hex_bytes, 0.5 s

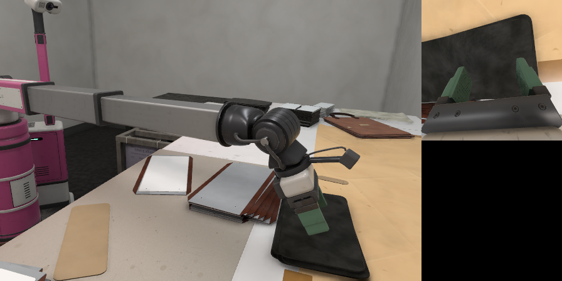R 216 306 537, 49 87 -10, -29 6 -95, 75. Camera 377, 1 29 96, 100 -4 0

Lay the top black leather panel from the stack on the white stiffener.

85389495F8168067F333D
